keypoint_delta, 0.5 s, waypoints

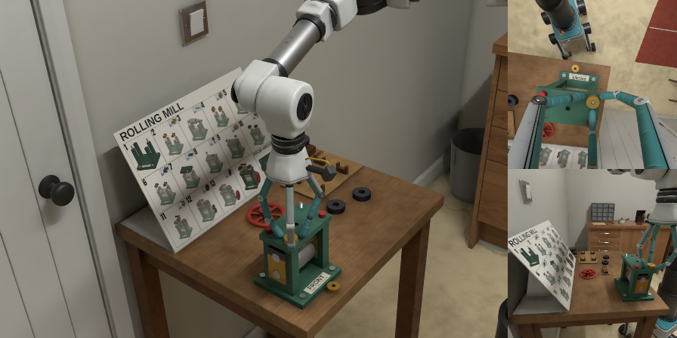R 26 813 1023, 0 100 0, -89 0 -46, 35, tips 0 -24 199, 20 12 200, -21 12 199. Base. Camera 972, -3 54 84, 100 6 0

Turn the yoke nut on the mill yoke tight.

R500500499487500496512500507t500510500i496497500m508495500 B500500500
